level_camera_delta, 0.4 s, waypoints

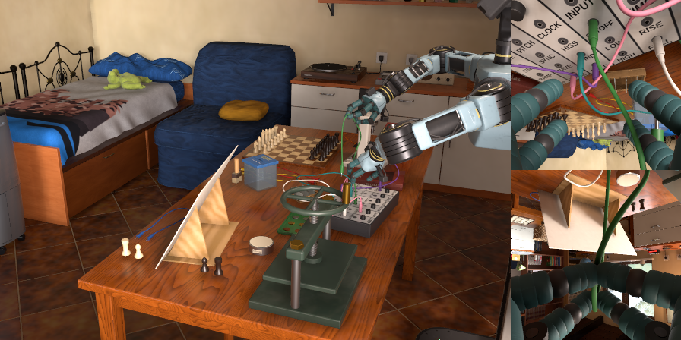R 322 539 1871, -79 50 -35, 40 0 -91, 0, tips 19 -5 109, 19 7 109, -19 7 129, -19 -7 129. L 354 723 1830, -27 76 59, -92 -1 -39, 48, tips 18 32 131, 19 -32 131, -19 -32 131, -19 31 131. Base. Camera 1650, 0 36 93, 100 0 0

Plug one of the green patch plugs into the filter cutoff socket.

R491502508500500500500t500513489i500480479m500496499r500504499 L458457473500499499501t500500500i500499500m500500500r500500500 B500500500
